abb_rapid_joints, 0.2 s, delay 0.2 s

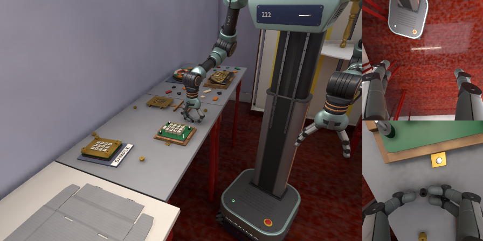R joints -24 19 102 18 -78 84, 277 -332 5, 0 0 -100, 18 -98 0, 21, tips 0 -20 130, 12 17 131, -12 18 131. L joints -28 5 128 4 -99 -75, 262 250 115, 0 0 -100, -21 98 0, 126, tips 0 75 145, 12 -74 147, -12 -74 147. Torso joints 924. Base. Camera 1011 319 621, -60 -60 -53, -68 73 -6
T_ROB_R: MoveAbsJ [-23.9,19.3,102.3,17.8,-77.8,84.1], vmax, fine, tool0;
T_ROB_R: g_MoveTo 20.7;
T_ROB_R: Set_thumb [0.0,-20.3,129.6];
T_ROB_R: Set_index [11.5,17.3,130.7];
T_ROB_R: Set_middle [-11.5,17.6,130.8];
T_ROB_L: MoveAbsJ [-28.1,4.5,127.7,3.9,-99.5,-75.0], vmax, fine, tool0;
T_ROB_L: g_MoveTo 126.1;
T_ROB_L: Set_thumb [0.0,75.1,145.4];
T_ROB_L: Set_index [11.5,-74.1,146.5];
T_ROB_L: Set_middle [-11.5,-74.1,146.5];
Set_torso [924.0];
Set_base [0.0,0.0,0.0];

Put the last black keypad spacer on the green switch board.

T_ROB_R: MoveAbsJ [-23.5,18.9,101.1,17.5,-77.0,83.6], vmax, fine, tool0;
T_ROB_R: g_MoveTo 8.4;
T_ROB_R: Set_thumb [0.0,-14.6,129.7];
T_ROB_R: Set_index [11.5,9.5,130.7];
T_ROB_R: Set_middle [-11.5,9.8,130.9];
Set_base [0.1,0.0,0.0];
